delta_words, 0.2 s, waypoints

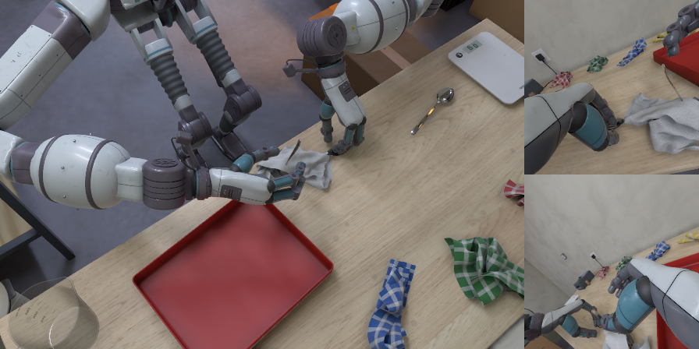R 46 809 499, 66 32 68, 73 -5 -68, 48, tips 21 24 154, 30 92 154, 5 92 154. L 174 914 624, -10 99 -13, -72 2 70, 12, tips 21 -42 154, 29 -75 154, 6 -73 154. Base. Camera 1790, 0 87 50, 100 0 0

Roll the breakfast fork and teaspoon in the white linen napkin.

R right 0t500500500m500500500 L down 4 tipaway 0 open 1t500500500i500499500m499498501 B500500500
